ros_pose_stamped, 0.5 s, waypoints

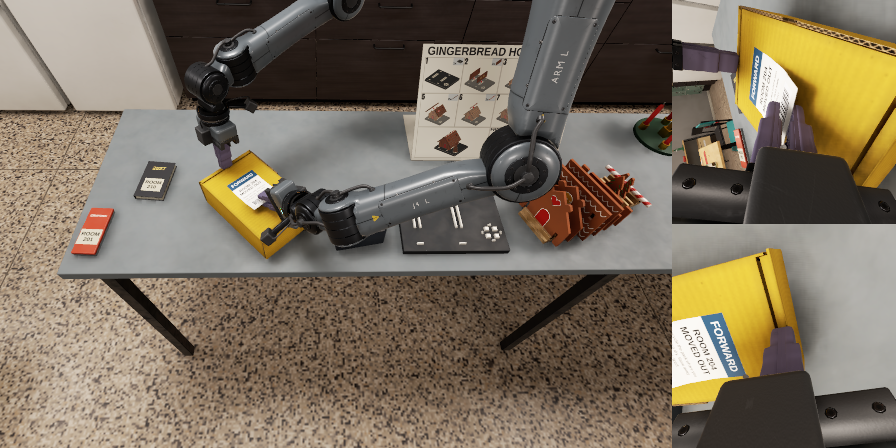R 481 -77 954, 6 14 -99, 33 -94 -11, 0. L 422 74 960, 31 -76 -57, -21 53 -82, 10. Base. Camera 516 624 1678, -25 -49 -83, -91 40 3
right_pose: {position: {x: 0.4810, y: -0.0767, z: 0.9540}, orientation: {x: -0.984, y: -0.164, z: -0.041, w: 0.062}}
right_gripper: {position: 0.0000}
left_pose: {position: {x: 0.4221, y: 0.0739, z: 0.9603}, orientation: {x: -0.168, y: 0.871, z: -0.453, w: 0.088}}
left_gripper: {position: 0.0101}
base: {forward: 0.0000, left: 0.0000, turn_left: 0.000}

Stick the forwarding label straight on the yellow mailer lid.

right_pose: {position: {x: 0.4810, y: -0.0776, z: 0.9491}, orientation: {x: -0.984, y: -0.164, z: -0.044, w: 0.061}}
right_gripper: {position: 0.0003}
left_pose: {position: {x: 0.4073, y: 0.1108, z: 0.9651}, orientation: {x: -0.169, y: 0.872, z: -0.452, w: 0.088}}
left_gripper: {position: 0.0102}
base: {forward: 0.0001, left: -0.0001, turn_left: 0.000}
